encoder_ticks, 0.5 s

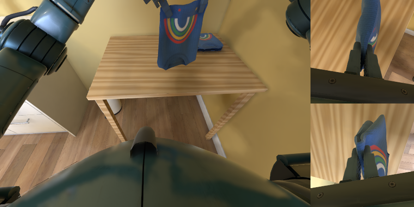R joints 107 20 -75 45 81 -102 -80, 639 -209 1075, 27 1 -96, -93 -25 -26, 7. L joints 92 2 -53 62 72 -83 -25, 598 -83 1074, 37 -53 -76, -93 -25 -27, 7. Torso joints 275. Base. Head -4 52. Camera 104 -5 1196, 61 -4 -79, -7 -100 0
3271,2270,1191,2559,2966,889,1136,7,3093,2072,1448,2753,2869,1102,1762,7,275,0,0,2048,2003,2640

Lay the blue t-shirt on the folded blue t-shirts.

3275,2251,1187,2518,2966,877,1115,4,3093,2067,1453,2738,2877,1101,1759,5,275,0,0,2048,2002,2639
